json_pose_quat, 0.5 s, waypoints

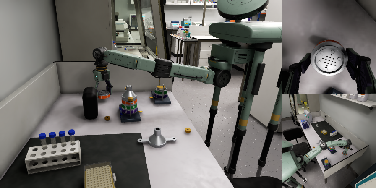R 881 -188 850, 1 0 -100, -87 -49 0, 79. Base. Camera 957 966 1312, -25 -89 -38, -97 26 1
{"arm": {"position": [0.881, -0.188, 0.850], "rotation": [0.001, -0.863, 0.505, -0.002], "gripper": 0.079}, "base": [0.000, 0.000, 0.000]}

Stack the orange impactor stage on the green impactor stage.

{"arm": {"position": [0.704, -0.159, 0.921], "rotation": [-0.001, -0.863, 0.505, 0.000], "gripper": 0.071}}
